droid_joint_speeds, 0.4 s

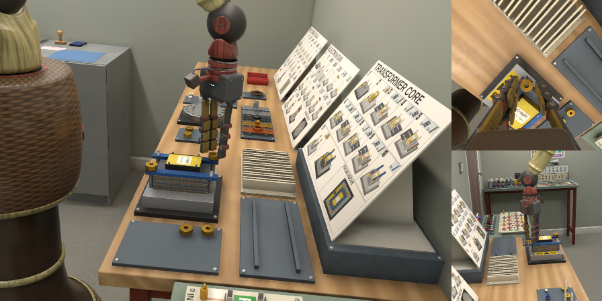R joints 38 22 31 93 0 33 -59, 466 -342 109, -1 0 -100, 36 -93 0, 32. Torso joints 303. Base. Camera 113 -1156 498, 39 83 -41, 92 -39 9

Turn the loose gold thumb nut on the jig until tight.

[0.00, 0.03, 0.01, -0.01, 0.00, -0.02, -0.48, 0.88, 0.000, 0.000, 0.000, 0.000]
